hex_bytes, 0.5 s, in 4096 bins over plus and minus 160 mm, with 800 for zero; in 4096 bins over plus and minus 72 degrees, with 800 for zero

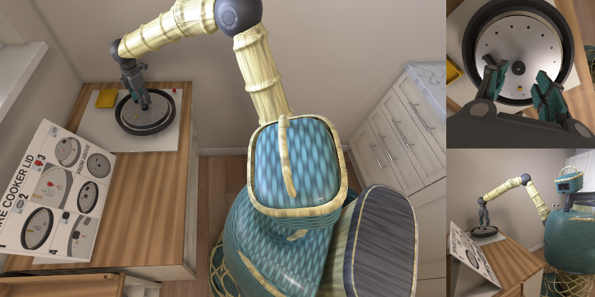R -352 733 742, 0 100 -1, 70 -1 -72, 56. Base. Camera 1672, 1 84 55, 100 -1 0

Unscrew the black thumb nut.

8067F98118027FF8147FF800800800
